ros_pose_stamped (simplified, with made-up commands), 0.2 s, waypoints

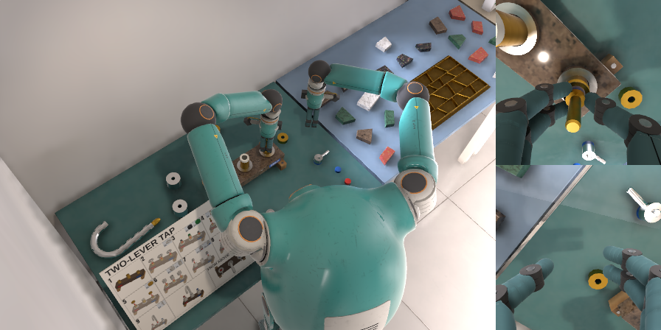R 543 -146 112, 1 0 -100, -94 35 -1, 53, tips 0 -35 145, 12 34 146, -12 35 147. L 468 37 108, 0 0 -100, 90 -44 0, 11, tips 0 14 145, 12 -15 146, -12 -14 146. Base. Camera -454 367 1545, 51 -14 -85, -26 -97 1
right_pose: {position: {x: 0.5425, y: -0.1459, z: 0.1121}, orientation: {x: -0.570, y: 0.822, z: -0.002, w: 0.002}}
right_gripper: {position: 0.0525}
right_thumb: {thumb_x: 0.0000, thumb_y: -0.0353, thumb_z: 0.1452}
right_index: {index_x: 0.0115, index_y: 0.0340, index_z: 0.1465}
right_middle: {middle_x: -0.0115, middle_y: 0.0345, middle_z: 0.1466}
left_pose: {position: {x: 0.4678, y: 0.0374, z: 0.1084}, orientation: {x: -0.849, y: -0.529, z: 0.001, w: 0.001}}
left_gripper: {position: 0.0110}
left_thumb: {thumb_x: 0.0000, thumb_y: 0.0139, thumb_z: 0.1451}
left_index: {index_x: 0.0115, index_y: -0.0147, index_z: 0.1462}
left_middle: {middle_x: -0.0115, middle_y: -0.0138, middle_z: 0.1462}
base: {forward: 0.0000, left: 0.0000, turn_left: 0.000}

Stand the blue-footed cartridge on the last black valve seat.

right_pose: {position: {x: 0.5416, y: -0.1465, z: 0.1130}, orientation: {x: -0.571, y: 0.821, z: -0.001, w: 0.002}}
right_gripper: {position: 0.0523}
right_thumb: {thumb_x: 0.0000, thumb_y: -0.0354, thumb_z: 0.1451}
right_index: {index_x: 0.0115, index_y: 0.0340, index_z: 0.1464}
right_middle: {middle_x: -0.0115, middle_y: 0.0347, middle_z: 0.1465}
left_pose: {position: {x: 0.4680, y: 0.0374, z: 0.1068}, orientation: {x: -0.850, y: -0.527, z: -0.001, w: -0.001}}
left_gripper: {position: 0.0194}
left_thumb: {thumb_x: 0.0000, thumb_y: 0.0188, thumb_z: 0.1454}
left_index: {index_x: 0.0115, index_y: -0.0194, index_z: 0.1463}
left_middle: {middle_x: -0.0115, middle_y: -0.0185, middle_z: 0.1463}
base: {forward: -0.0002, left: -0.0001, turn_left: 0.000}
